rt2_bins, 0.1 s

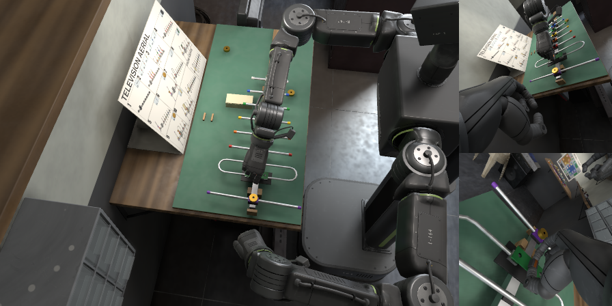R 451 167 66, 16 -1 -99, 6 100 0, 4, tips 15 27 91, 17 49 92, 5 38 52, -9 36 47, -18 35 43. L 423 433 189, 0 0 -100, -51 86 0, 3, tips 15 -28 91, 15 -51 92, 5 -37 62, -9 -34 56, -18 -33 50. Base. Camera 419 700 1122, 10 -49 -87, -99 -16 -2

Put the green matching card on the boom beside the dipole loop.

0 128 128 128 128 128 128 255 128 128 128 128 128 128 128 128 128 128 128 128 128 128 128 128 128 128 128 128 128 245 128 128 128 128 128 128 128 128 128 128 128 128 128 128 128 128 128 128
